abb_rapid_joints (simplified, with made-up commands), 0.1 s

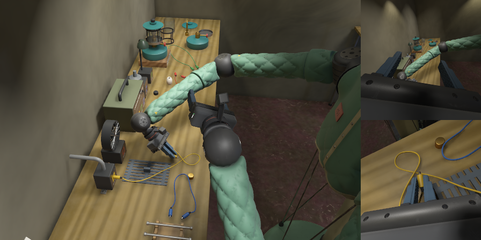R joints 71 30 -88 77 -65 101 -118, 749 -99 38, -69 16 -70, 23 97 0, 12. L joints 42 44 -15 131 -77 54 -34, 615 130 532, 23 -97 -7, -91 -19 -36, 82. Torso joints 701. Base. Camera 604 817 1037, 9 -75 -65, -99 -12 0
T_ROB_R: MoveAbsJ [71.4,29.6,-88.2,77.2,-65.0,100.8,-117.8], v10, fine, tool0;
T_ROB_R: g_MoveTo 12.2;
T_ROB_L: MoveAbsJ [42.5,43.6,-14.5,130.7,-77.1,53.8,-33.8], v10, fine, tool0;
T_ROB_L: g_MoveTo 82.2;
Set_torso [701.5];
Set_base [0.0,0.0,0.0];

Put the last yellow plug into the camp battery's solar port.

T_ROB_R: MoveAbsJ [72.6,32.3,-86.9,80.3,-62.3,99.1,-112.2], v200, fine, tool0;
T_ROB_R: g_MoveTo 0.2;
T_ROB_L: MoveAbsJ [42.6,43.5,-14.6,130.8,-77.1,53.8,-33.6], v10, fine, tool0;
T_ROB_L: g_MoveTo 42.2;
Set_base [-0.1,0.1,0.0];
